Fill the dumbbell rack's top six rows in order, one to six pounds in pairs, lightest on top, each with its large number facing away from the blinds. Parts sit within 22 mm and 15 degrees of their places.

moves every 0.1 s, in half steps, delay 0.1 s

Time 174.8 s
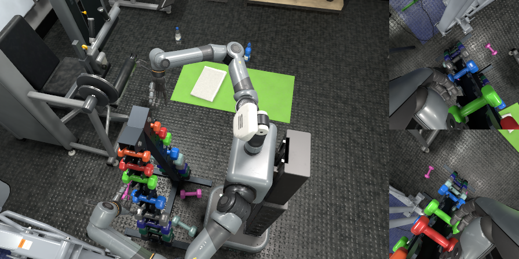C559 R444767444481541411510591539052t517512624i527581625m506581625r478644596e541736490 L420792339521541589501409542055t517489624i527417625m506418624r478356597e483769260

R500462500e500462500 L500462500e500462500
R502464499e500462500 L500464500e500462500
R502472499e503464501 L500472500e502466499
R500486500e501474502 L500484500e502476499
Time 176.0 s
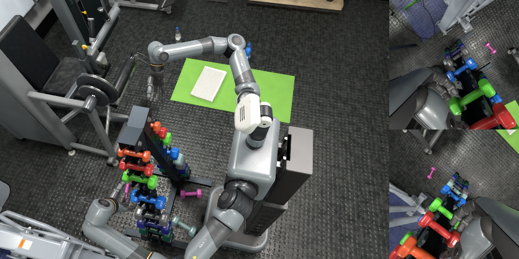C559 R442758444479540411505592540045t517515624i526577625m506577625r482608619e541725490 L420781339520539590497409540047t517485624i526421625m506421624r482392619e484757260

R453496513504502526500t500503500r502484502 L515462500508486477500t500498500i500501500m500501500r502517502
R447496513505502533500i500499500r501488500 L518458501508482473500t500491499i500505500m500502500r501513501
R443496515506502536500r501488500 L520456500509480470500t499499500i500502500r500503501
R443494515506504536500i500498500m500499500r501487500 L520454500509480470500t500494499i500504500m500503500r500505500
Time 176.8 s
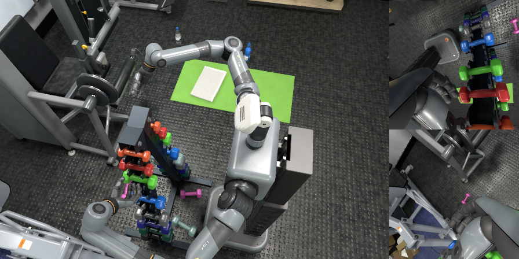C559 R418756451459532415463580548040t517518624i526574625m506575625r484580621e538730490 L428762340505522597451416521039t517481623i526425625m506425624r485423621e486756258

R447492513508502536500 L518460501508482468500
R453492513508502536500r500498500e491510499 L516464502508484468500
R459492511508502536500e496508500 L514470503508486468500
R463490511508500536500e498512501 L512474504506486467500
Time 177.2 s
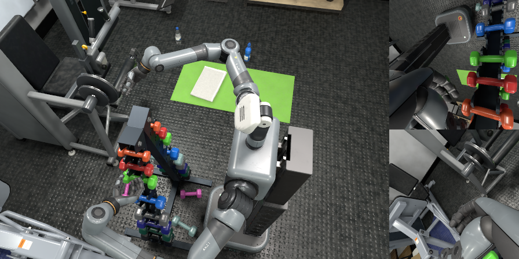C559 R407754454451526417444564553040t517518624i526575625m506576625r485575621e536733490 L431755341497516599430429509040t517481623i526425625m506425624r485424621e488756257

R469488509510500535500e498510501 L510478504505488465500
R475486508512500534500 L509480505505488465500
R481484506512498534500 L507482506505488465500
R483484505512498534500 L506482504505490465500
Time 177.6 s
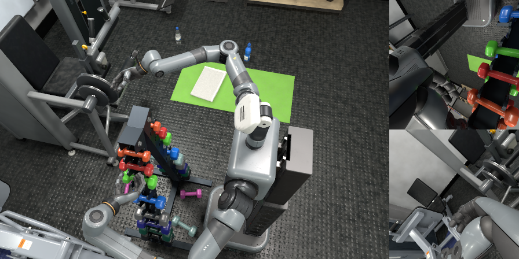C559 R401751455446520418430543556040t517518624i526575625m506576625r485575621e535735490 L433750342491514599414449499040t517481623i526425625m506425624r485424621e488756256

R483484505512498534500 L508484503505490465500
R483484505512498534500 L507484506505490465500
R485484506512498534500 L507484506505490465500
R486484504512496534500 L506486504503490466500
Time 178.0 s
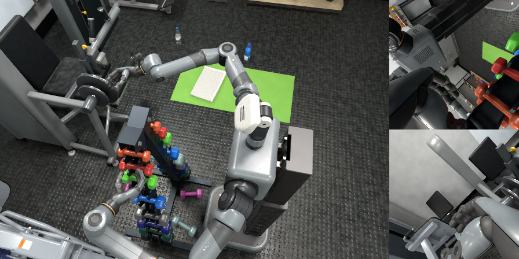C559 R398747456444514418421522558040t517518624i526575625m506576625r485575621e535738491 L434747343487514598405471492040t517481623i526425625m506425624r485424621e488757256

R488486503512496534500 L504488505502492464500
R492486501512496534500 L502490506504494464500
R496492502511498532500 L500494506504494464500
R503492497512496534500 L500496504502496464500
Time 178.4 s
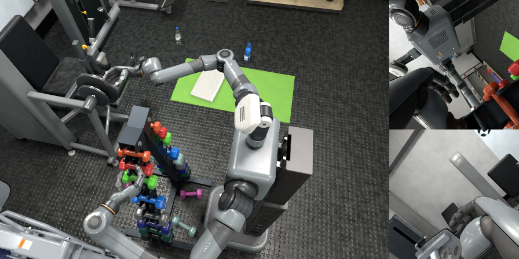C559 R396744456444508418417493556040t517518624i526575625m506576625r485575621e532752490 L434744344485516598401501485040t517481623i526425625m506425624r485424621e489759256

R508494494512496534500 L500496504502498464500
R514494492514496533500 L500498504502498464500
R520500490514496533500 L500500504502498464500
R522500486514494533500 L498500505504498464500
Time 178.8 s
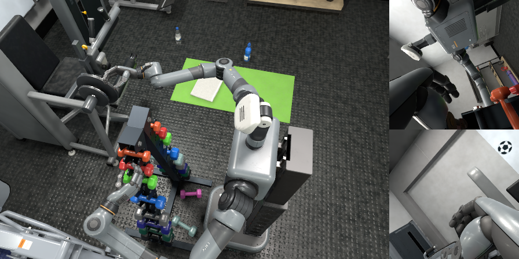C559 R398743455445503417420470552040t517518624i526575625m506576625r485575621e532760488 L434744345488518598404524484040t517481623i526425625m506425624r485424621e489760257

R522498486513494531500 L498502505504498464500
R522498486513494531500e501526491 L496504506502500462500
R524500486514494533500 L496502506502500464500
R526502485514494533500 L494504507504500464500
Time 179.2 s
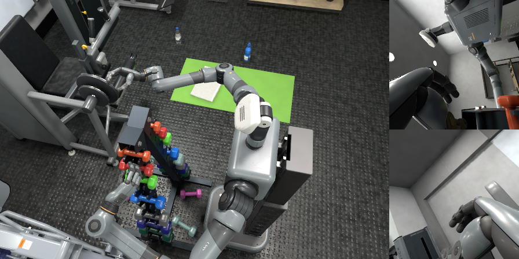C559 R404743452448499415430444543040t517518624i526575625m506576625r485575621e533768486 L434744346493519598416553484040t517481623i526425625m506425624r485424621e489763257

R529504486514494533500 L494510507504502464500
R531508485513492531500 L492514506502504464500
R534512484513492531500 L488516507502504464500
R538516482513492531500 L486520508504506464500
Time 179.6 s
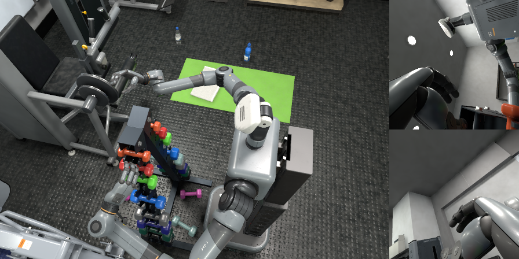C559 R411744448453496412444424533040t517518624i526575625m506576625r485575621e533771485 L432747348500518598434574487040t517481623i526425625m506425624r485424621e489767259

R544522482513490531500 L486524508505506465500
R550528479513488531500 L486526508505508465500
R552530480513488531500 L484526509505508465500
R554532480513488531500 L484528509505508465500
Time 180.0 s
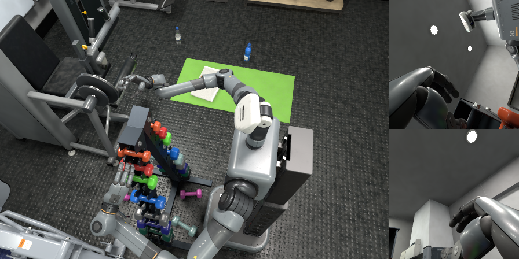C559 R420749445459495409460411523040t517518624i526575625m506576625r485575621e534774484 L429752349509513599452588492040t517481623i526425625m506425624r485424621e488771262

R554534480513488531500 L484530509505508465500
R555534477513488531500 L484528509505508465500
R555534477512488530500 L484528509505508465500
R554532480512488530500 L484528509503508466500
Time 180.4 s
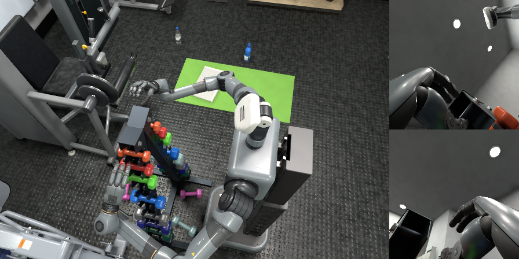C559 R434757439469496405483402510040t517518624i526575625m506576625r485575621e537778483 L426758351519505598480598499040t517481623i526425625m506425624r485424621e486777267

R549528482510488528500 L486526508503506471500
R539522484508490520500 L490518506503506477500
R528516488506494515500 L493514505503504481500
R515508494504496509500 L496508502502502488500
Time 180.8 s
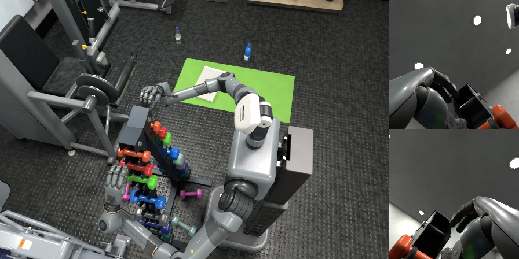C559 R442762436475498403498400503040t517518624i526575625m506576625r485575621e537779482 L424762353523499597497600502040t517481623i526425625m506425624r485424621e486780269

R506504498
L500500500
hold
hold
R498504490 L502506510
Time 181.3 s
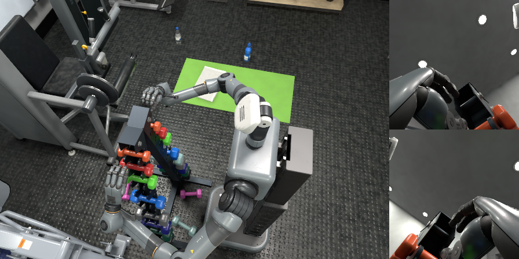C559 R443763436476498403501400502040t517518624i526575625m506576625r485575621e537779482 L423763353524498597501600502040t517481623i526425625m506425624r485424621e486780270

R496512476 L508514525
R492520460 L512524538
R488526451 L514530548
R487522447502500499500 L513526553
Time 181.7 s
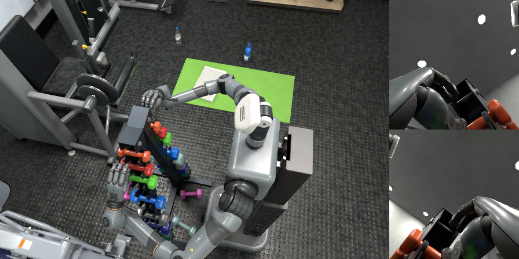C559 R442766429476498403501400502040t517518624i526575625m506576625r485575621e535782480 L425767359524498597501600502040t517481623i526425625m506425624r485424621e486784273

R488512451 L513516551499500503500
R491504458 L512506545
R493500462 L510500539
R493498468 L508498534
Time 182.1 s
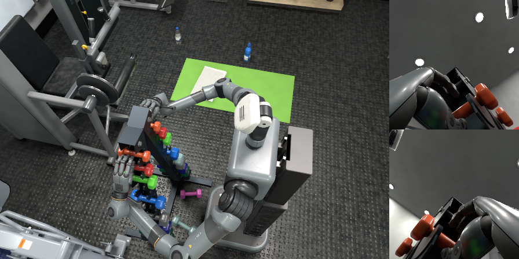C559 R440769419476499403500400501040t517518624i526575625m506576625r485575621e533785477 L428770369524499597500600502040t517481623i526425625m506425624r485424621e484786277

R495498472 L507500527
R495500483 L505500517
R499500492
hold
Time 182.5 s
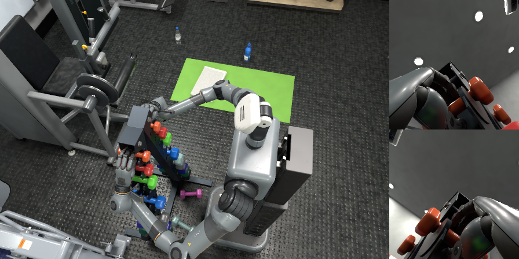C559 R438768414476499403500400501040t517518624i526575625m506576625r485575621e531786476 L429770375524499597500600502040t517481623i526425625m506425624r485424621e484787279

hold
R501500502 L500500496
R500502504 L500502494
hold
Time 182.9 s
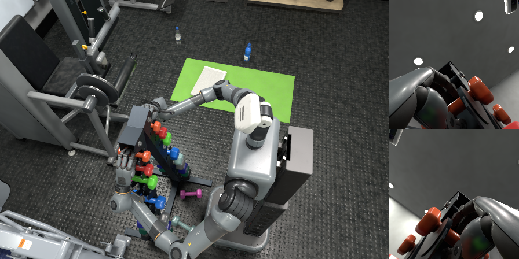C559 R438768414476499403500400501040t517518624i526575625m506576625r485575621e532786476 L429770374524499597499600501040t517481623i526425625m506425624r485424621e484787279

hold
hold
Rt500505500i499494500m500494500r500495500 Lt500496500i500505500m500505500r500506500
hold
Rt500505500i499494500m500494500r500495500 Lt500496500i500505500m500505500r500506500
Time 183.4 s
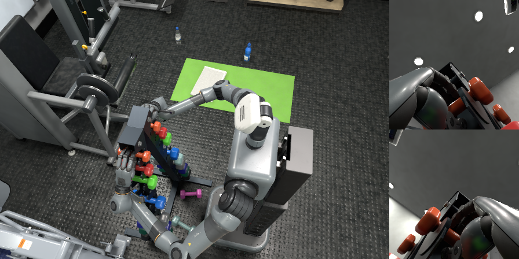C559 R438769415476499403500400501033t517522624i526571625m506571625r485572621e532786476 L429770374524499597499600501034t517479623i526429625m506429624r485429621e484787279

Rt500505500i499494500m500494500r500495500 Lt500497500i500505500m500505500r501506500
Rt500505500i499494500m500494500r500495500 Lt500497500i500505500m500505500r501506500
Rt500505500i499494500m500494500r500495500 Lt500497500i500505500m500505500r501506500
Rt500505500i500499500m500499500r500495500 Lt500496500i500499500m500499500r500501499
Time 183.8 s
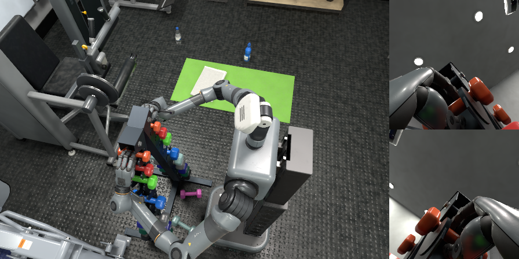C559 R438769415476499403500400501023t517526624i525565625m506566625r486567621e532786476 L429770374524499597499600502026t517476623i525433625m506433625r486434622e484787279

Rt500505499m500500499r500495500 Lt500496500i500499500r500500499
Rt500506498i500494498m500496498r500499500 L500502500t500496500
Rt501516495i499487496m500492497r500496499 Lt500496500
Rt502526490i498481493m500489496r500494498 Lt500496500
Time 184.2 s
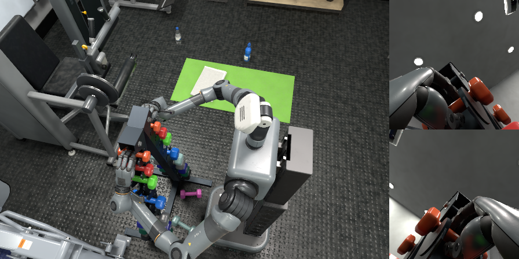C559 R438769415476499403500400501018t517529623i525564625m506565625r486565622e532786476 L429770374524499597499600502022t517471623i525432625m506432625r486434621e484787279

Rt503528489i498481493 Lt500496500
Lt500496499i500503499m500502499
Lt501486495i499510497m500505498r500502499
Lt503476490i499515495m500508497r500504499
Lt503473489i499516495m500508498
hold
Lr500504499
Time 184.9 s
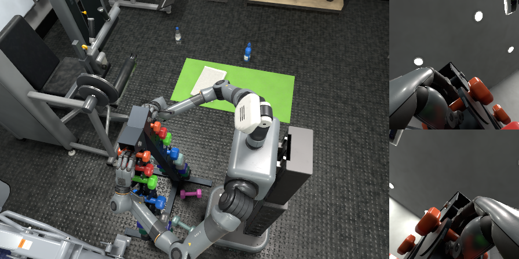C559 R438769415476499403500400501017t517530623i525563625m506564624r486564621e532786476 L429770374524499597499600501017t517467623i525434624m506434624r486434621e484787279

hold
Lm500507497
hold
R500494504 L498492496
R501480508 L497480493
R503468518 L496468484e497482482
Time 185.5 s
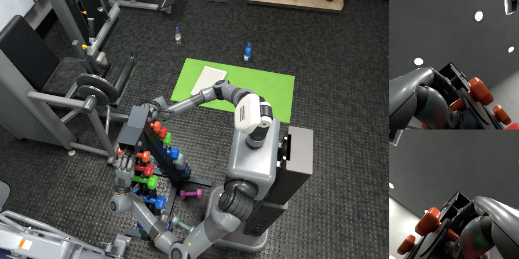C559 R438767415476499403500400501017t517529623i525562624m506563624r486563621e532785476 L428769373524499597500600501017t517468623i525435624m506434624r486435621e484786278

R510466528t504529489i499484494m500492497e508478518 L496466474
R514468540 L495470461
R516472554 L493474447
R517476567 L488476434
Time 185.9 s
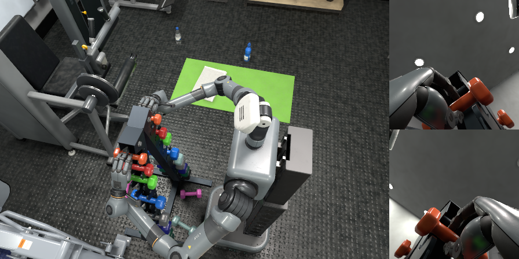C559 R440762422476499403500400501017t517528623i525562624m506562624r486562621e534782479 L427763367524499597499600501017t517468623i525435624m506434624r486435621e484783274

R517470582497500499500 L482472421501500497500
R504464578494502492500 L478474427499498492500
R482460560492506480500 L479482450496496480500
R460462538488510472500 L482492477494494470500
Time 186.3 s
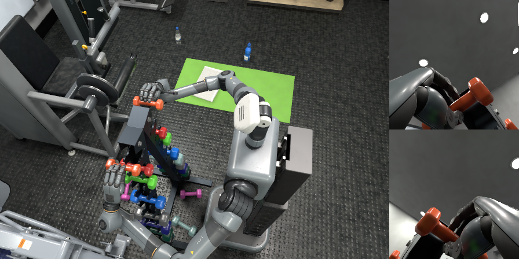C559 R441756439475498403495400504017t517528624i525562624m506562624r486562621e538777484 L422758352523499597504600500017t517468623i525435624m506434624r486435621e486778268

R451464527485512469500 L483500496494492466500
R446466520484512468500 L484502502492492464500
R447464518487510469500 L484502504492494466500
R449464519487510469500m500494498 L486502504492492466500
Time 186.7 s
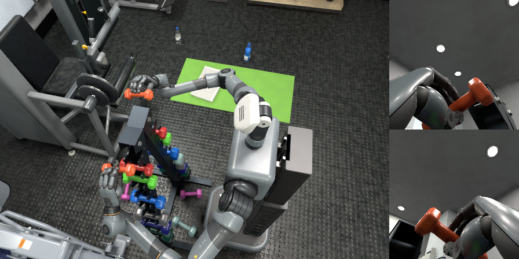C559 R428747445466495406471406516017t517528624i525562624m506562624r486562621e537773485 L417759351517500599532595495017t517468623i525435624m506434624r486435621e491776262

R449466519486512467500 L486502504492492466500
R452468516486512467500 L486502504492492466500
R454470515484512468500 L484500504494492466500
R457474516484510468500 L484502504492492466500
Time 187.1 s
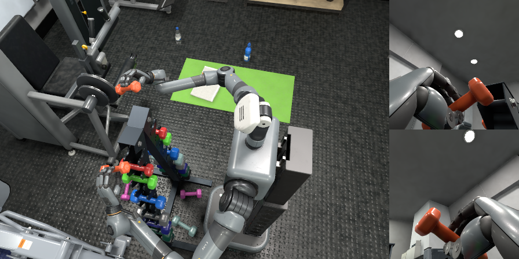C559 R418742449458494409453416527017t517528624i525562624m506562624r486562621e536771486 L414760352512501599553584493017t516468623i525435624m506434624r486435621e494775259

R460478514486508467500 L487500505492494466500
R464484513486508467500 L486500504492494466500
R470488510484508468500 L486500504492492466500
R476492510484506468500 L486500504492492466500
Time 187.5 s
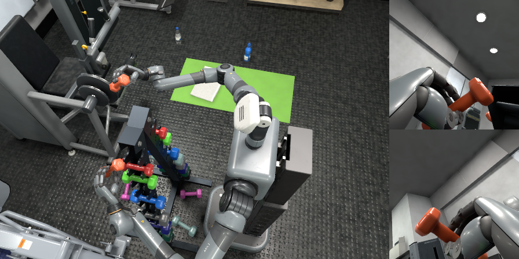C559 R409738453451495413435436540017t517528623i525562624m506562624r486562621e535767487 L409761353507505600576565492017t516468623i525435624m506434624r486435621e497771255

R478494509484506468500 L487500505492492466500t505474489r500504499
R478498509482506468500 L484500504492492466500
R480498508482504468500 L484500504492492466500
R480496508484504468500 L484500504493494468500
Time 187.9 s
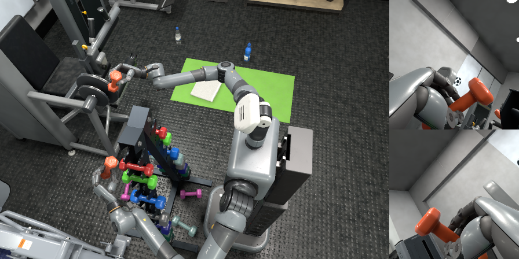C559 R403738455447496415423459549017t517529623i525562624m506563624r486562621e535764488 L405762354503510600590543493017t517468623i525435624m506434624r486435621e497767253

R482498510484504468500 L486500504493494468500
R484500509484504468500 L488500503492492466500
R487500505484504468500t505530488r500496498 L490498502491492467500
R493500503484504468500 L493494503491492467500
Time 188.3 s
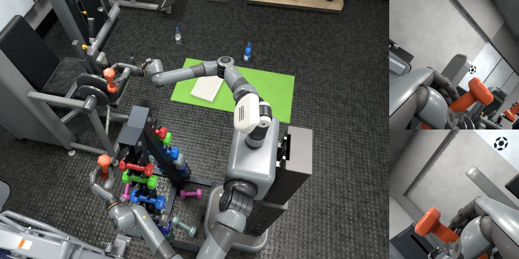C559 R399739457445499417418482554017t517529623i525562624m506563624r486562621e534758489 L402763355501514599598522496017t517468623i525435624m506434624r486435621e497763252

R496504500486504467500 L498494501492494466500
R501506497486504467500 L504494500492494466500
R508508494486502467500 L508494499492492466500
R515510494488502466500 L514492496492492466500
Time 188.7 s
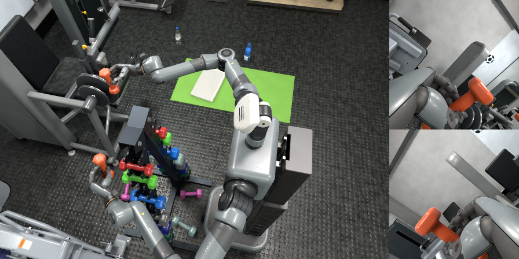C559 R398741456444504418418513557017t517529623i525562625m506563625r486562620e535742491 L402762356500520598600493502017t517467623i525434624m506434624r486435621e495750251

R517510495489502468500 L517490495492494466500
R518514490489502468500 L519488494491494467500
R519512488488502466500 L519490494491492467500
R518514486487500464500 L520492496492492466500
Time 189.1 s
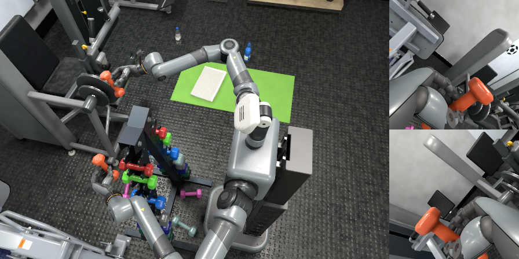C559 R401745455444511418426538555017t517529623i525563625m506563625r486562620e537731490 L405761354500526597594468508017t517467623i525434624m506434624r486435621e496736250

R519512488488500466500 L520492496492494466500
R522512486488500466500 L519488494492494466500
R525512487488502466500 L520488496492494466500
R531510485490500465500 L520490496491494467500
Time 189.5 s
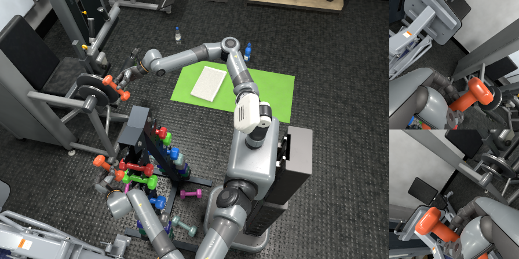C559 R406749452447517417439561551017t518530623i525563625m506563625r486562620e537729490 L409760353503531595582446515017t517467623i525434624m506434624r486435621e496732251

R535508485490500465500 L520492496491494467500
R541508483492500464500 L519490494492494466500
R549506482494498464500 L519490494492494466500
R552504480496496465500 L519490494492494466500
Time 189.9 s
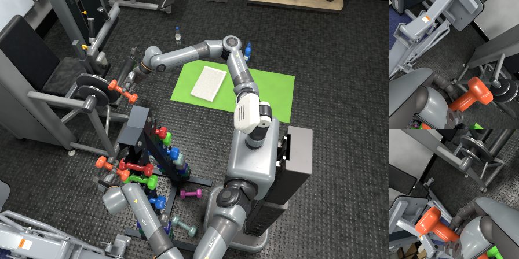C559 R413752449452524416455576547017t518530623i525563625m506563625r486562620e538727490 L412759352506535593567430522017t518467623i525434624m506434624r486435621e495731252

R555504481496498465500 L519490494492492466500
R557504481496498465500t503528489m500492497r500497499 L518490497492492466500
R559506480496496465500 L517492495492494466500
R559506480495496463500 L519492494492494466500t503476490i499516495r500505498
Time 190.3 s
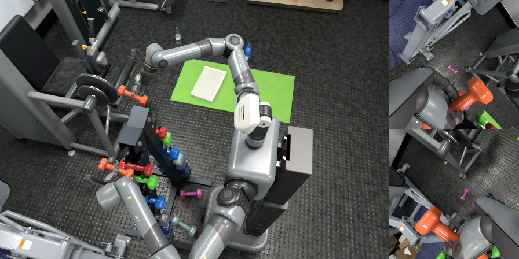C559 R426754444462534414479587544017t518530623i525563625m506563625r486563620e540724490 L416758351511539592543415531017t518467623i525434624m506434624r486435621e490731255

R558504482495498463500 L519492494492494466500
R556504483496498465500 L518490497493494468500
R551504483496496469500 L516492496492494471500
R542504487496496474500 L514494496494496476500
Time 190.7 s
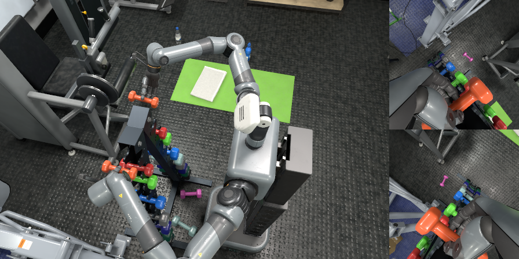C559 R438756441473539412501591541017t518530623i525563625m506563625r486563620e541723490 L420757350516541590520409537017t518467623i525433625m506434624r486436620e486731258

R533502491498498479500 L512494497497496482500
R519500494499500487500 L508496499497498488500
R509498496
hold
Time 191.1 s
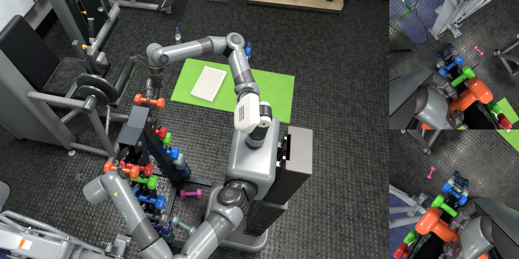C559 R443756439478541412511591540017t518530623i525563625m506563625r486563620e540723489 L421756350518541589511409540017t518467623i525433625m506434624r486436620e484731259

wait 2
R503498501
hold
R504498500
L503496497
Lt502476491r500503499
L504498498
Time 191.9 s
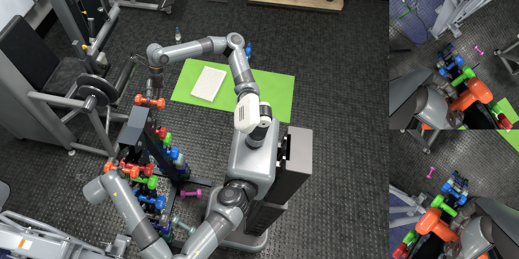C559 R443757439478541411511591540017t518530623i525563625m506563625r486563620e541723489 L421756350518541589511409540017t518467623i525433625m506434624r486436620e484731259

hold
Lr499492500
Lr499491501
Lr499488502
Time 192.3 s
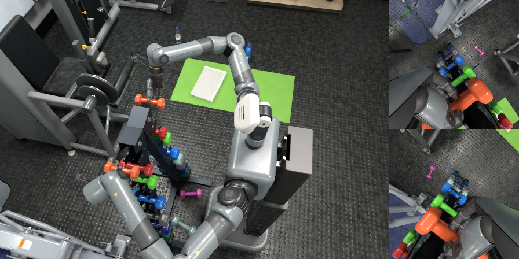C559 R443757439478541411511591540017t518530623i525563625m506563625r486563620e541723489 L421757350518541589511409540017t517466623i525433625m506433624r486434620e484731259

Lt505478491m500510497r499488502
Lr499488501
Li499517494r499487500
Lr499487500
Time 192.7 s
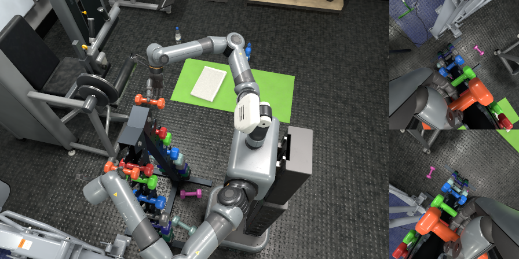C559 R443757439478541411511591540017t518530623i525563625m506563625r486563620e541723489 L421757350518541589511409540017t517466623i525433625m506432625r484416622e484731259

Rt502528489 Lr499487499
Lr499487498
Lr499487497
Lr499487497
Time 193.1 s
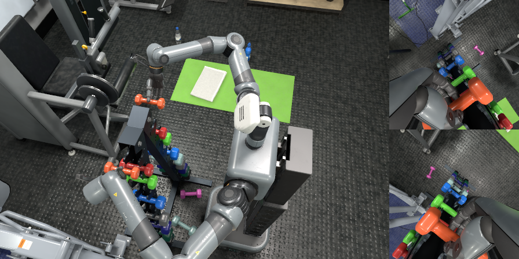C559 R443757439478541411511591540017t517530623i525563625m506563625r486563621e541723489 L421757350518541589511409540017t517466622i525433625m506432625r483402622e484731259

hold
hold
Rt503527490r499507500
Rr499511502
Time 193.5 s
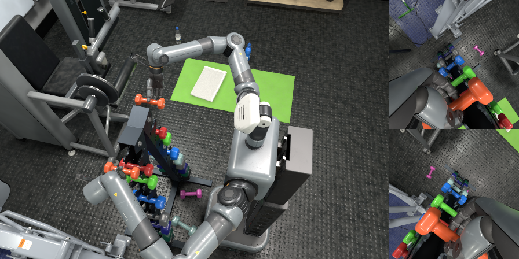C559 R443757439478541411511591540017t517530623i525563625m506564625r486563621e541723489 L421757350518541589511409540017t517466622i525433625m506432625r482389619e484731259

Rr499512502
Rt505526490m500489496r499512502
Ri498481493r499513501
Rr499513500
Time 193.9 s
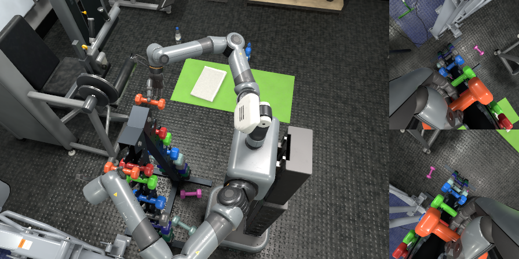C559 R443757439478541411511591540017t516531623i525564625m506565625r485579623e541723489 L421757350518541589511409540017t517466622i525433625m506432625r482389619e484731259

Rr499513500
Rr499513499
Rr499513498
Rr499513498
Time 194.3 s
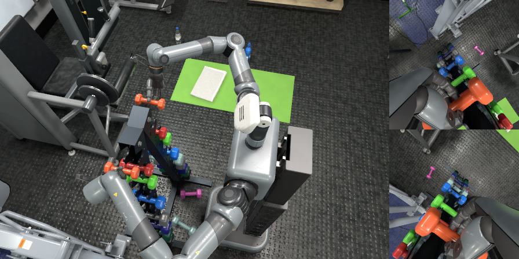C559 R443757439478541411511591540017t516531623i525564625m506565625r483595623e541723489 L421757350518541589511409540017t517466622i525433625m506432625r482389619e484731259

Rr499513497
hold
hold
hold
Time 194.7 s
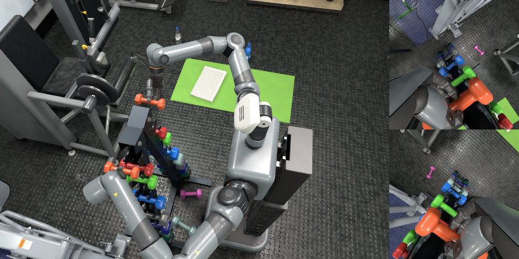C559 R443757439478541411511591540017t516531623i525564625m506565625r482610620e541723489 L421757350518541589511409540017t517466622i525433625m506432625r482389619e484731259

hold
R504496498
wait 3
R497502477499498498500e488498496 L508500520499502498500
R492508456498498496500e474500494 L516506543500502496500
